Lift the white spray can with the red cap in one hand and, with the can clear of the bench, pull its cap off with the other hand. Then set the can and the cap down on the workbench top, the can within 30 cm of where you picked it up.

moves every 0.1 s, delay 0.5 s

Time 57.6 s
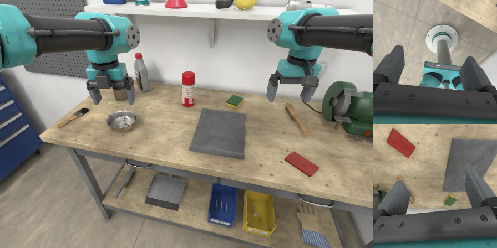C538 R574576377500600500400500502094 L442579377499600500600501499094

hold
R499501501500501501500
R497502503500502502500
R493505507499505505500 L500500500500499500500
R488507511498508508500 L500500500500498500500
R485510514498511511500 L500500500500497500500
R482512517498512513500 L500500500500496500500
R481512518498513513500 L500500500500496500500
R481512518498514513500 L500500500500495500500
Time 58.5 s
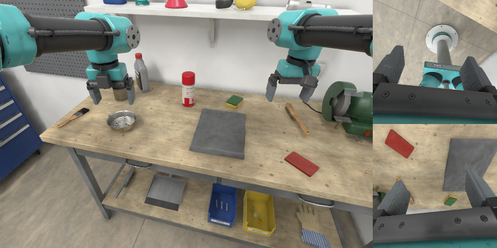C538 R573577378498600500400498504094 L442579377499600500600501499094

R481511519498514514500 L500500500500495500500
R481512519498513514500 L500500500500495500500
R482511519498513513500 L500500500500495500500
R482511519498513513500 L500500500500495500500
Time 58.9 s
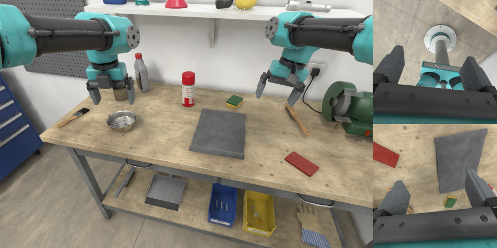C538 R566582384481598499404482520094 L442580377499600500600501504094

R481512519498513514500 L500500500500495500500
R482511519498514514500 L500500500500496500500
R482511520498514514500 L500500500500496500500
R482511520498513514500 L500500500500495500500
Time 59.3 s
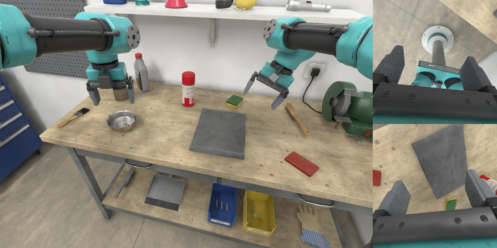C538 R558587392462592502416464540094 L442579377499600500599501511094

R483512520498513513500 L500500500500495499500
R483511519498514513500 L500500500500495499500
R483511520498514514500 L500500500500495500500
R483511520498514514500 L500500500500495500500
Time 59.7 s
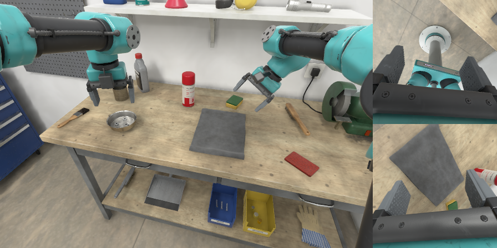C538 R549592402443582510437449559094 L442580377499600500598501519094

R483511520498513513500 L500500500500495500500
R483511520498513513500 L500500500500495500500
R485511520498513514500 L500500500500496500500
R485511521498514514500 L500500500500496500500
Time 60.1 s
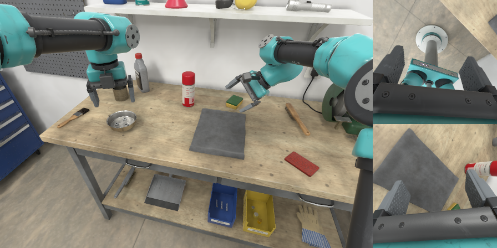C538 R542597411431569520462441571094 L442580377500600500596500526094

R485511521498514513500 L500500500500495500500
R484511520498513513500 L500500500500495500500
R485511521498514514500 L500500500500495500500
R485511521498514514500 L500500500500495500500
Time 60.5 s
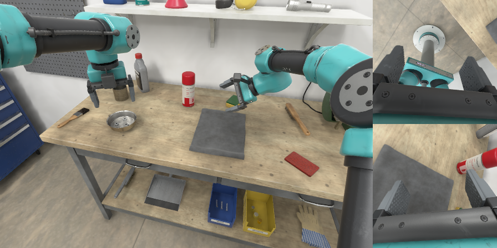C538 R535601418424557531485438577094 L442580377500600500595500533094

R485511521498513514500 L500500500500495500500
R486511521498513514500 L500500500500495500500
R487512521498514513500 L500500500500495500500
R487511521498514513500 L500500500500495500500
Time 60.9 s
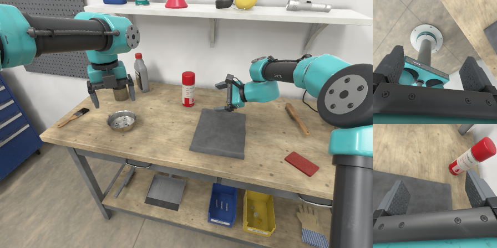C538 R529606428422542545514441579094 L442580377500600500592500539094

R487512521498514514500 L500500500500496500500
R488511521498513514500 L500500500500496500500
R488512522498513513500 L500500500500495500500
R488513522498514513500 L500500500500495500500
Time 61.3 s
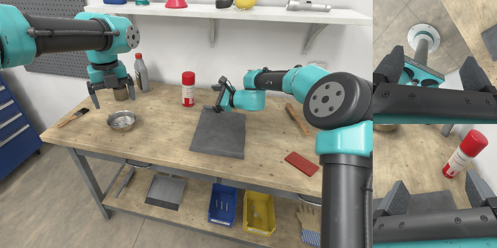C538 R522611437425528560541449575094 L442580377500600500589500546094

R488513522498514514500 L500500500500495500500
R489512521498514514500 L500500500500495500500
R490512521498514514500 L500500500500495499500
R490512522498513514500 L500500500500496499500
